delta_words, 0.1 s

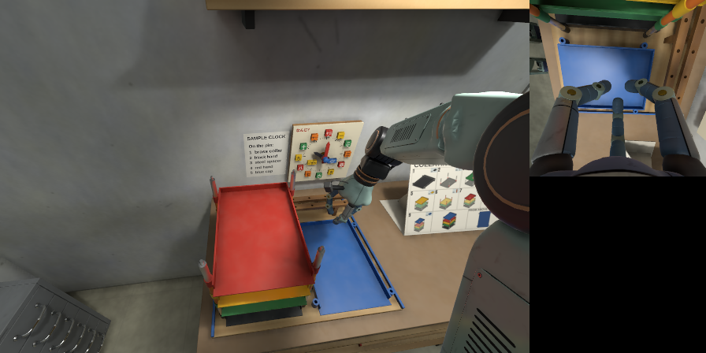R 221 490 391, -24 97 -2, 33 10 94, 24, tips 0 -20 147, 17 10 147, -17 10 147. Base. Head -8 40. Camera 710, 0 65 76, 100 0 0

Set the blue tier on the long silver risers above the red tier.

R right 39 down 39 near 5 tipnear 1 tipleft 1 open 1i501500500m500500500 B500500500
